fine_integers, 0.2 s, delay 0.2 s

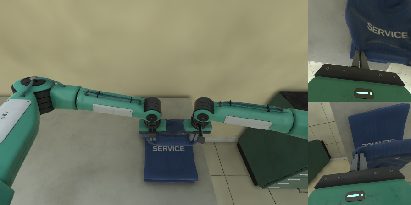R 472 -187 1019, 0 -1 -100, 0 100 -1, 5. L 471 5 1022, 0 -1 -100, 0 -100 1, 4. Base. Head 0 46. Camera 137 -1 1613, 69 0 -72, 0 -100 0
47221,-18749,101943,28,-31379,107,462,47100,485,102185,31355,-64,-33,388,0,0,0,-16,7989

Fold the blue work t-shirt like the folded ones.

46829,-18825,101649,68,-31363,135,272,46762,499,101879,31364,-30,-57,154,-3,-10,-3,-15,7991
